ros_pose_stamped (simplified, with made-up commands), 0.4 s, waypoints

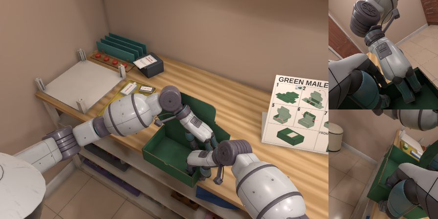R 657 -103 830, -1 -4 -100, 8 100 -4, 6, tips 21 50 151, 30 75 155, 5 77 154. L 730 -76 893, 1 -17 -99, -2 98 -17, 18, tips 21 -38 153, 30 -76 154, 6 -78 154. Base. Camera 156 -316 1770, 56 40 -72, 55 -84 -4
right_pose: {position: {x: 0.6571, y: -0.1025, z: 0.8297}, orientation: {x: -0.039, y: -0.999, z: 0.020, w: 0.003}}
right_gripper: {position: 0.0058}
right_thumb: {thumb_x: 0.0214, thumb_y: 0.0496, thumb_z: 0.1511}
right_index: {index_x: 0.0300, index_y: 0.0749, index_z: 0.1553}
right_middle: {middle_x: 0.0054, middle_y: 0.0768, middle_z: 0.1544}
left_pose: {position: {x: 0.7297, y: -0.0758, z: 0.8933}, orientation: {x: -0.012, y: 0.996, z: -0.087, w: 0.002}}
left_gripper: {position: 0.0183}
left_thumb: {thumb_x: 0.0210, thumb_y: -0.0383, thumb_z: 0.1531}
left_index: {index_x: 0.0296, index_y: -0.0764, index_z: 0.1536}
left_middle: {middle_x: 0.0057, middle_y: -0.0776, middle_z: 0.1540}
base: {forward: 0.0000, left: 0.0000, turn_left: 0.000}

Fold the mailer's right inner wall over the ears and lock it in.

right_pose: {position: {x: 0.6583, y: -0.1026, z: 0.8287}, orientation: {x: -0.038, y: -0.999, z: 0.019, w: 0.005}}
right_gripper: {position: 0.0093}
right_thumb: {thumb_x: 0.0209, thumb_y: 0.0475, thumb_z: 0.1515}
right_index: {index_x: 0.0300, index_y: 0.0772, index_z: 0.1554}
right_middle: {middle_x: 0.0053, middle_y: 0.0785, middle_z: 0.1542}
left_pose: {position: {x: 0.7302, y: -0.0744, z: 0.8722}, orientation: {x: -0.012, y: 0.997, z: -0.071, w: 0.002}}
left_gripper: {position: 0.0206}
left_thumb: {thumb_x: 0.0210, thumb_y: -0.0381, thumb_z: 0.1532}
left_index: {index_x: 0.0305, index_y: -0.0815, index_z: 0.1556}
left_middle: {middle_x: 0.0057, middle_y: -0.0778, middle_z: 0.1541}
